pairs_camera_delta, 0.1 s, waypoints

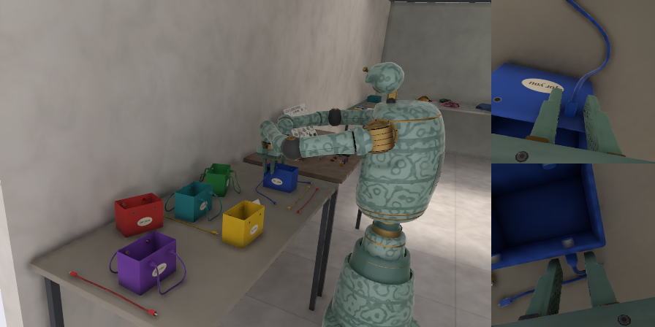R 173 2 1907, -13 98 17, -88 -19 43, 26. L 112 34 1798, 2 90 43, -88 -19 44, 26. Base. Camera 688, 6 -95 -31

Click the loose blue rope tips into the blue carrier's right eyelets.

R: position x=+1 y=-12 z=-4 rotation rx=-0.2 ry=+0.0 rz=+0.5 | L: position x=+1 y=-14 z=-5 rotation rx=+0.2 ry=-0.1 rz=+0.2 | base forward=+0 left=+0 turn_left=+0.0
